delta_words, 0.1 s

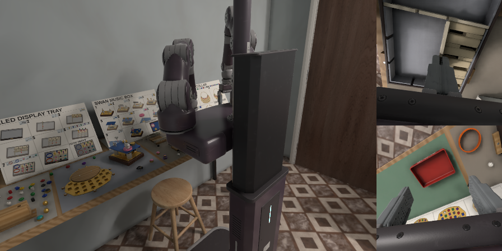R 222 320 1161, 0 100 1, -93 0 -36, 94. L -2 448 1038, 1 100 0, -64 0 77, 3. Base. Camera 497, -3 36 93, 100 7 0

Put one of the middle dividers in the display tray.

R right 0 open 1 L left 1 down 8 near 2 tipaway 0 close 3 B500500500
